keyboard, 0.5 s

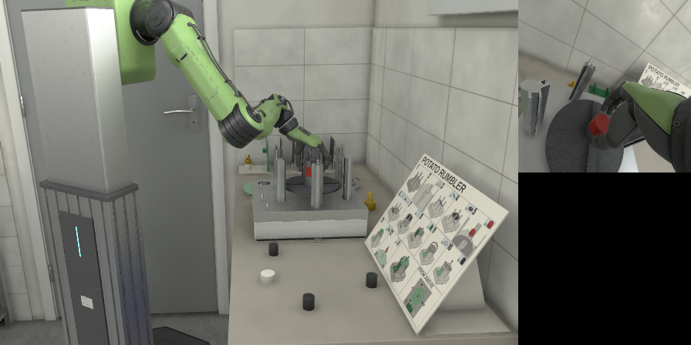R 158 424 1407, 8 100 3, 96 -7 -28, 53, tips 15 13 125, 23 80 126, 6 81 125, -10 40 65. Base. Camera 1360, -1 30 95, 100 2 0

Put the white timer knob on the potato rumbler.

> r43 e15 x1
